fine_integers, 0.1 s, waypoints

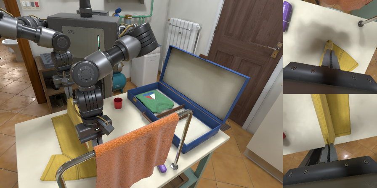R 310 -55 121, 0 0 -100, 55 -83 0, 4. L 644 167 122, 15 10 -98, 55 -83 0, 4. Base. Camera 1030 282 624, -84 5 -54, 1 100 7
30977,-5489,12131,-30074,-9040,-14,379,64390,16655,12220,-29454,-8886,-2631,398,0,0,0

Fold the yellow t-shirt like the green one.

29990,-3980,9631,-30016,-9194,-9,490,63403,18164,9720,-29520,-8821,-2631,444,-10,0,-8
